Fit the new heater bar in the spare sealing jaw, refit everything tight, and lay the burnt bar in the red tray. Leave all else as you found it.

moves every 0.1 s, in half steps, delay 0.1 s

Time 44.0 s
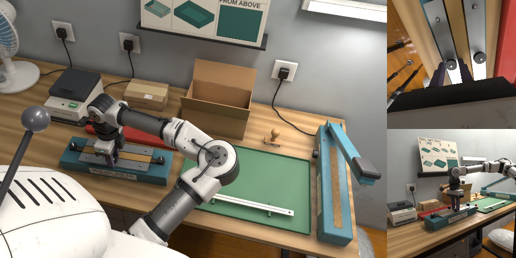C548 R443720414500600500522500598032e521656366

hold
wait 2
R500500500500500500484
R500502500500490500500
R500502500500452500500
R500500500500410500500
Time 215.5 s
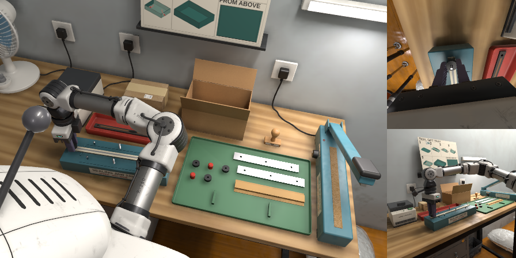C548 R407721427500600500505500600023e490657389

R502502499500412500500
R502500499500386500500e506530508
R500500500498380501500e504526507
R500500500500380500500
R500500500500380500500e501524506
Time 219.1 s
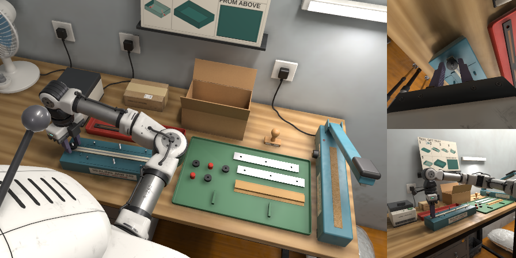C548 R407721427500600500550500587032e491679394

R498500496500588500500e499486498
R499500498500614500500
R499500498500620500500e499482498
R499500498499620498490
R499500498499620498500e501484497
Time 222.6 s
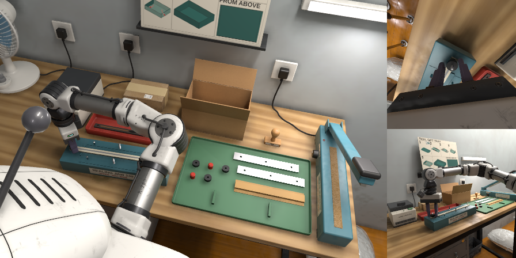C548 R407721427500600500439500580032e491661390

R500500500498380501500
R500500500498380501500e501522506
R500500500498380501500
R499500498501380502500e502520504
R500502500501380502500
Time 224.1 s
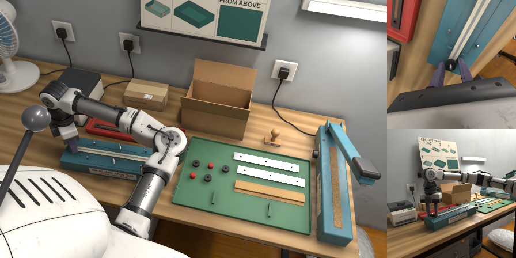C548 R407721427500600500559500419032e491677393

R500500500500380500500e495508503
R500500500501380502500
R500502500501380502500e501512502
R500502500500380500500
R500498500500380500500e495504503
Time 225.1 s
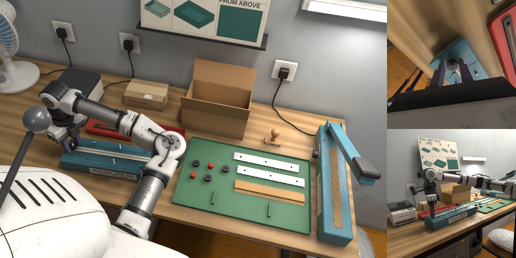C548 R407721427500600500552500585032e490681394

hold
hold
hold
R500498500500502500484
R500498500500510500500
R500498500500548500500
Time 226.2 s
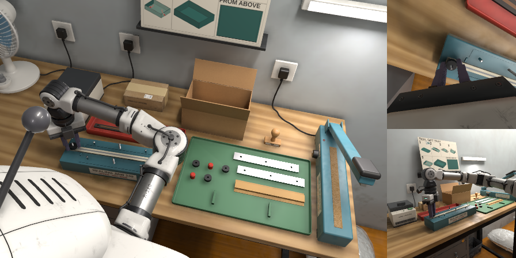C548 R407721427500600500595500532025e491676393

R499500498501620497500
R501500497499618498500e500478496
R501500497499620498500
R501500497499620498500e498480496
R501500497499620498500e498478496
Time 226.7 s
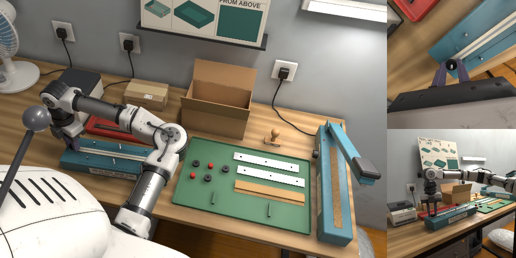C548 R407721427499600500576501435025e491671392

R501500497499618498500
R501500497499620498500
R501500497497620499500
R501500497497620499500
R501500497497620499500e497478495
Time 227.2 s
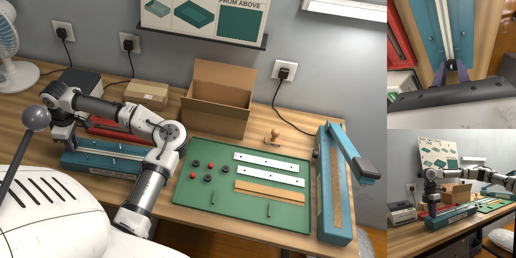C548 R407721427499600501483501402025e491667391

R501500497497620499500
R501502497497618499500
R501500497497618499500e496478496
R501500497497620499500e494468492
R501502497497620499500
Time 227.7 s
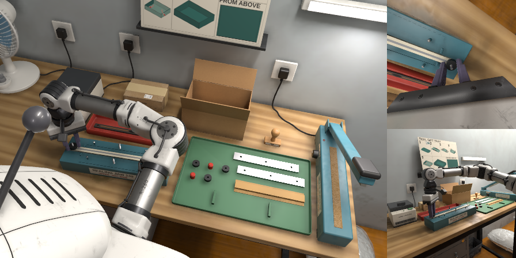C548 R407721427500600501407500464025e491662390

R501502497499620498500e498486496
R501502497499620498500e502512504
R501502497499620498500
R501502497499620498500
R501502497499620498500
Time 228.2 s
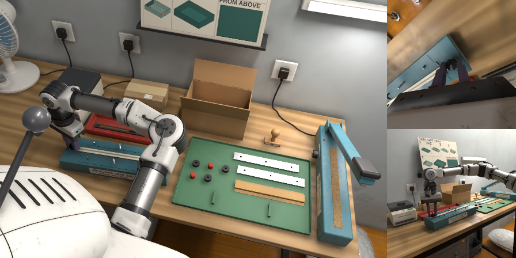C548 R407721427500600501422499562025e491660390

R501502497499618498500e494472492
R501502497499612498510
R501502497499574498507
R499500498497526499500
R499500498497462499500e501506502
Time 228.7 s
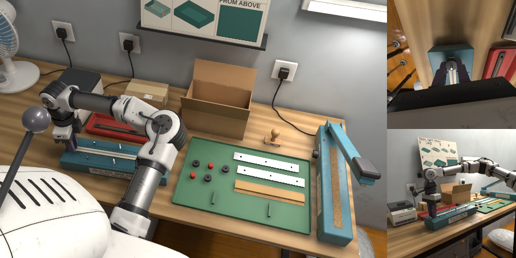C548 R407721427500600501503499600025e489654388

R499502498498412501500
R500502500500384500500e506526508
R503502501500380500500
R500498500500380500500e506528508
R500500500498380501500
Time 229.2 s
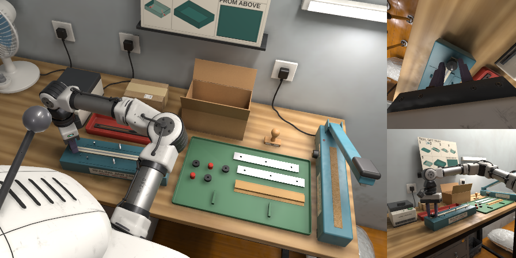C548 R407721427500600500440500580032e490659389

R500500500498380501500e503522505
R500502500501382502500
R500500500501382502500
R500500500500380500500e501524506
R500500500500380500500
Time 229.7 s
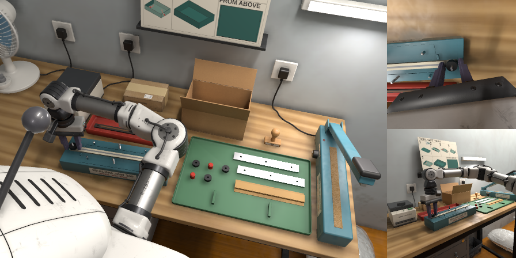C548 R407721427500600500401500489032e491667391

R500500500500380500500e500518504
R500500500498380501500
R500500500500380500500e496514504
R500500500501380502500
R499500498501380502500e499514503
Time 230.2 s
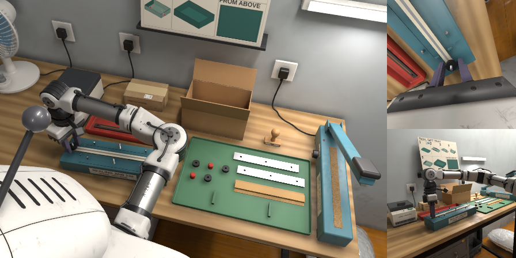C548 R407721427500600500459500409032e491672392

R500500500498382501500
R498500501500390500485e497512504
R500500500500428500500
R499500498500478500500
R500502500500538500500
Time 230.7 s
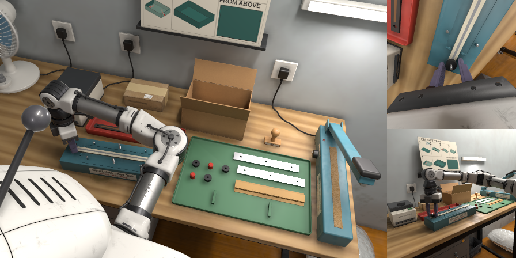C548 R407721427500600500548500412032e491675393

R501500497499584498500e501488497
R502500499499608498500
R502500499499614498500e500478496
R502500499499614498490
R501500497499614498500
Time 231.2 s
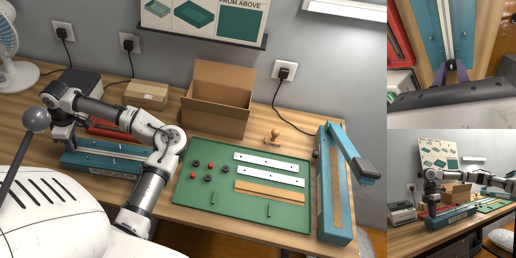C548 R407721427500600500486500401023e491673393

R501500497499614498500e498478496
R501500497499614498500
R501500497499614498500e500476496
R501500497499612498500
R501500497499612498500e497474495
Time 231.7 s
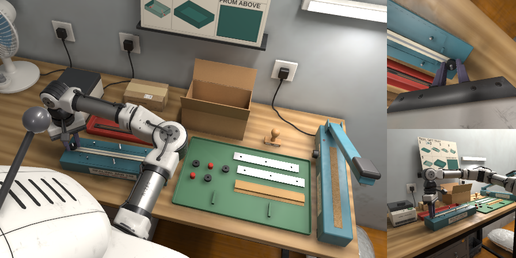C548 R407721427499600501410500456023e491668392

R501500497499614498500
R501500497499616498500e496472493
R501500497497610499500
R501500497497586499500
R500500500500476500500e503506501
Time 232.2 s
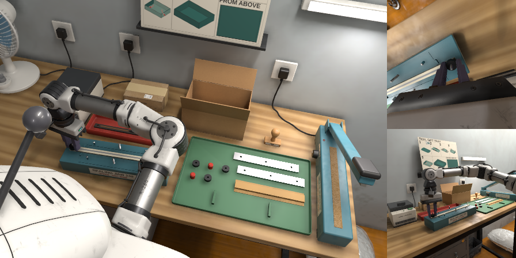C548 R407721427500600500412500547023e491663390

hold
hold
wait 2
R500500500500498500511
hold
hold
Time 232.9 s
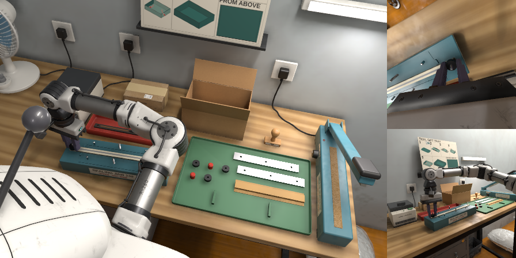C548 R407721427500600501407500538023e491663391

hold
hold
hold
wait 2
R500488500
R502472499
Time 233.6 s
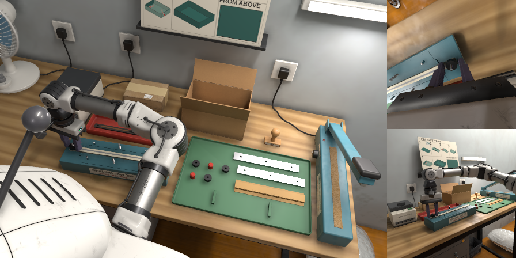C548 R407721427500600500407500537034e491663391

R507448501
R520436499500498500500e512468483
R555440497500484500500e539474471
R590456493500468500500e569486459
R614474492500458500500
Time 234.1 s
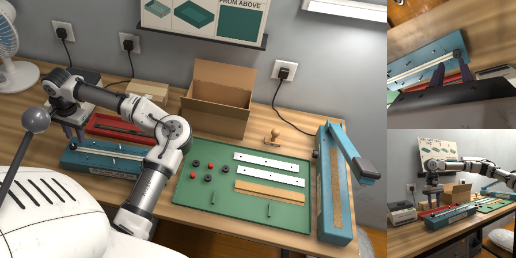C548 R414709427500600501405500531034e494658387

R618484490500454500500
R618490490500450500500
R619492492499448498500e577522444
R619496492499444498500e572520439
R617498493500442500500e566526440
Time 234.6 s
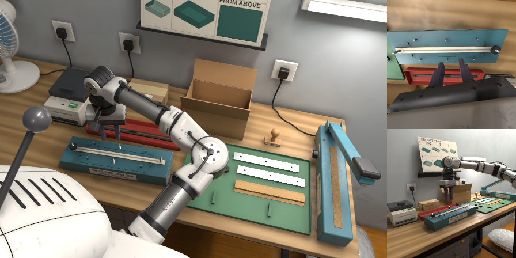C548 R444705425500600501401500489034e516662374

R618502490498442501500e561514434
R619504492500442500500e554500428
R619506492499440498500e551506427
R618508490500440500500e544508431
R619510492500440500500e538502429
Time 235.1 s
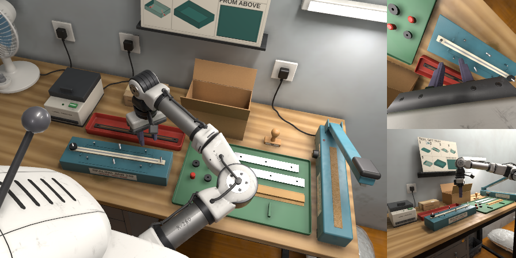C548 R474706423499600501419500442034e531666357

R619512492500440500500e534506434
R616516491502442499500e529518443
R616522491500444500500e525508443
R616524491501444497500e519500448
R614526492501446497500e518514455
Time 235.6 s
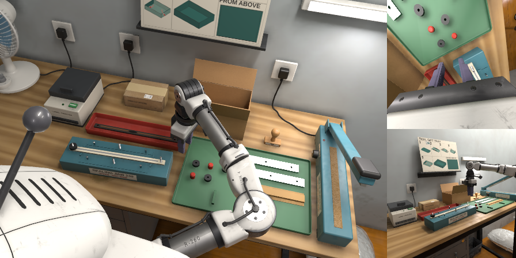C548 R504710421499600500457500410034e540668341

R613534493500450500500e517530462
R610542492500454500500e515536468
R597550494500460500500e512536471
R580556494502468499500e510532479
R555556497502482499500e507532487
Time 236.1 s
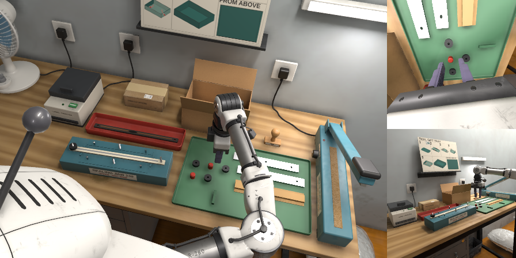C548 R531720420499600500495500400034e544675331

R534552496e505530493
R515538499e503518496
R506526499499500498500e501508497
R500512500e500504500
hold
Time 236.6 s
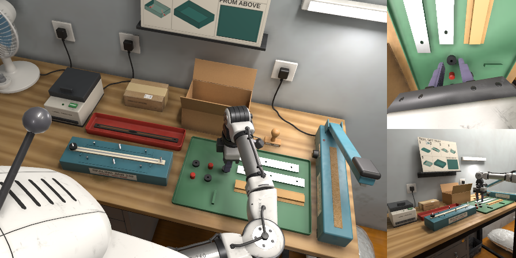C548 R537730419500600500501500400034e545681329

R500502500
hold
hold
hold
R500512500
R502522499
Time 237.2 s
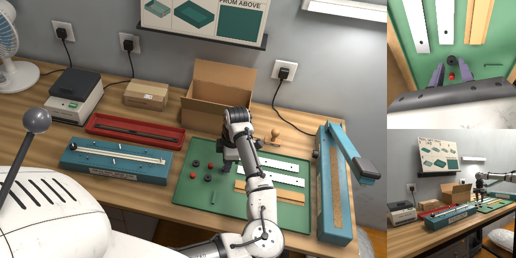C548 R537730420500600500501500400034e545681329

R502528499
R500524500500500500485
hold
hold
R500500500
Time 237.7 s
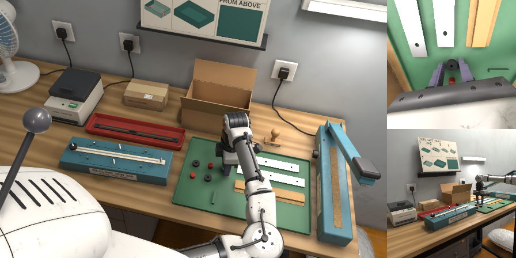C548 R537736419500600500501500400034e545684329

hold
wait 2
R500500500500502500491
hold
R500500500500500500500
hold
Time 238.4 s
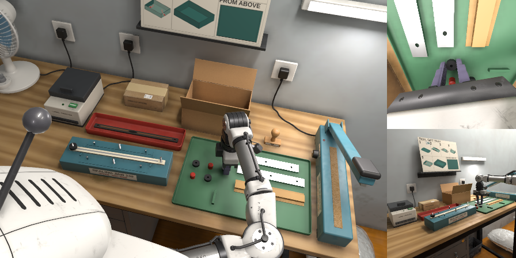C548 R537735419500600500500500400025e545684329

hold
R500488500
R500472500500498500500
R496446500500490500500
R488426499500474500500e496460502
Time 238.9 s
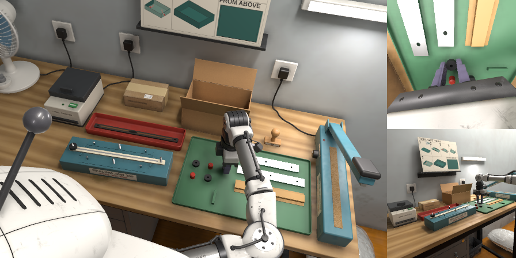C548 R537733420500600500501500400025e545683329

R463414498500444500500e494454510
R438416497500414500500e493462513
R415432496501394502500e490454512
R406448496501388502500e488452513
R399464495498388501500e489468519
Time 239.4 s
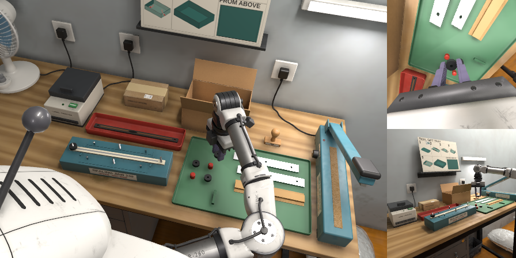C548 R526714419500600500553500415025e544673331

R395476497498386501500e488476526
R393486496499386503500e488478529
R392492494501390502500e488488533
R396500494501400502500e488504539
R403508495501416502500e487514545
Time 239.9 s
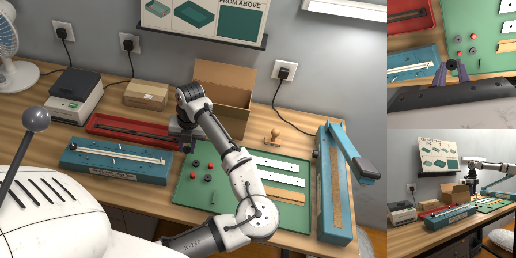C548 R500708417500600500600500497025e541666338

R422516497499442503500e488516539
R442520496498466501500e491516531
R468522498500486500500e496512518
R484520499e499508507
hold
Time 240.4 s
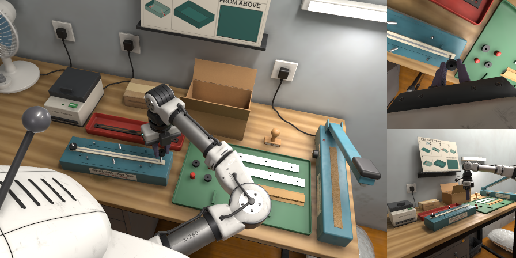C548 R482712416500600500591500542025e538669346

R500504500
hold
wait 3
R503502501
R503506501
R501510502
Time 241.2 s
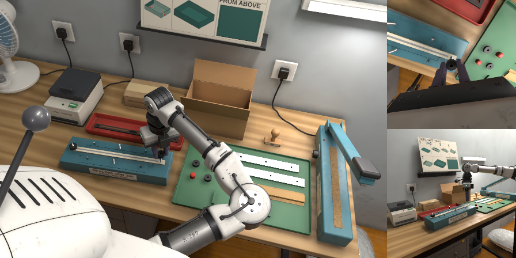C548 R482714416500600500591500542025e538670346

R500512500
R500512500
R499516498
R500500500
hold
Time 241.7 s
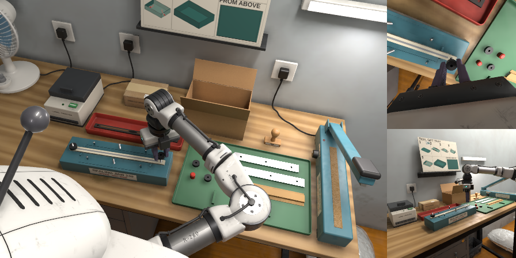C548 R482716416500600500591500542025e539671346

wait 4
R500500500
R500498500
R500500500
R500504500
R500510500
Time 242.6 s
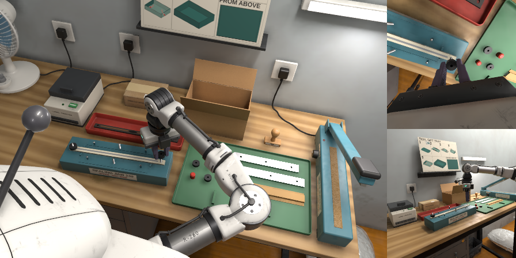C548 R482715416500600500591500542025e538671346

R500514500
R500518500
R501496502
hold
hold
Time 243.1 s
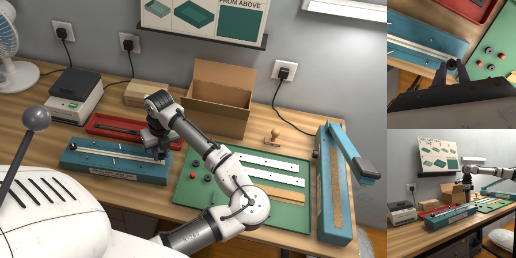C548 R482715416500600500591500542025e539672346

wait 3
R501502502
R500504504
R499504503
R498502501
hold
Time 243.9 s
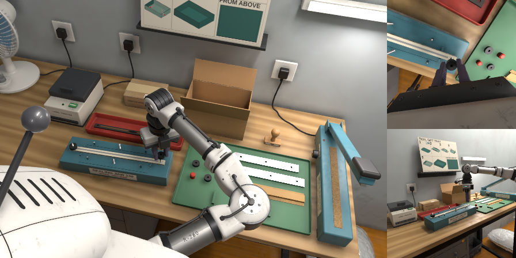C548 R482715416500600499591500542025e538672347

R499500498
R501500497
R503500496
R504500500
hold
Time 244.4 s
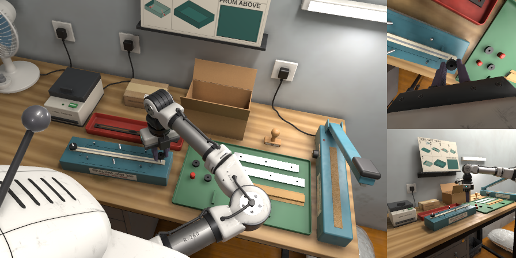C548 R482715416500600500591500542025e539672346

R504500503
R502500504
hold
R500500504
R499500503
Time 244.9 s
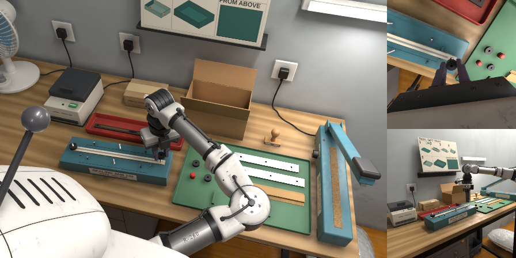C548 R482715416500600499591500542025e539672346

R500500500
hold
hold
R501502502
R500508500
R500512500
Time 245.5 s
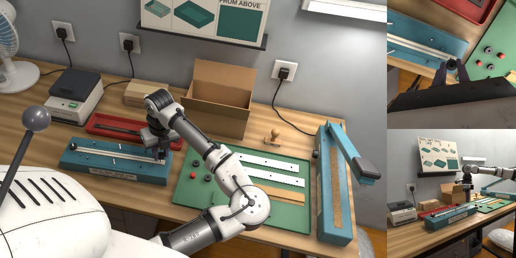C548 R482715416500600500591500542025e539672346

R500514500
R500512500
R500512500
R500512500
R500512500e501498497
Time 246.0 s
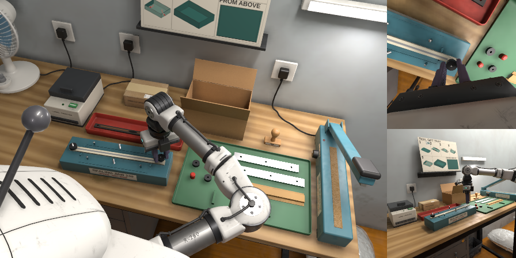C548 R482718416500600500591500542025e539674346

R500514500
R500512500
R500512500
R500500500
hold
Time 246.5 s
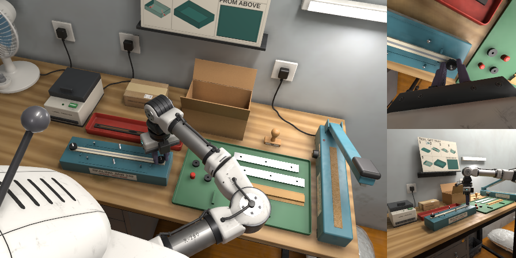C548 R482721416500600500591500542025e539674346

hold
hold
hold
hold
R501500502500544500500
R501502502500590500500e498482496
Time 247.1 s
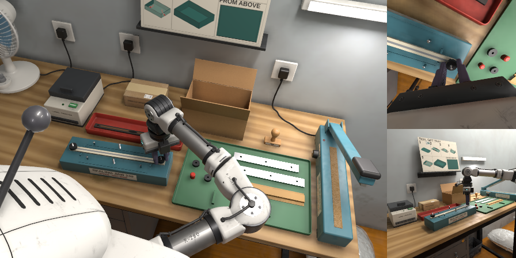C548 R482721416500600500591500541025e539674346

R503502501500616500500
R503502501500618500500e496470493
R503502501500618500500
R502502499499618498500e496470493
R502502499499618498500e495466494
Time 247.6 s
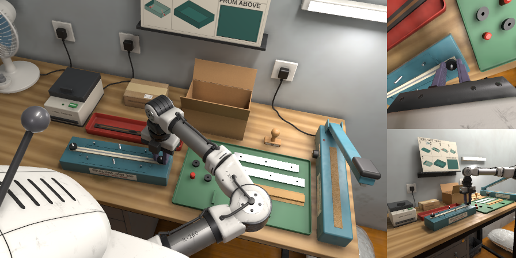C548 R482721416500600500585500447025e539669345

R502502499499618498500
R502502499499618498500e491464496
R502502499499618498500
R502502499497618499500e488462495
R502502499497618499500e496488500
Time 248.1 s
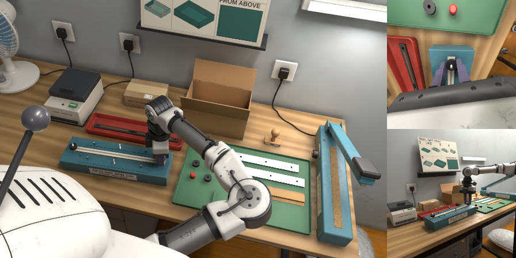C548 R482721416500600501499501400025e537661343

R502502499497618499500
R502502499497618499500e500498500
R502502499497616499500e500506504
R500502500497616499500
R500502500497618499500e501502502
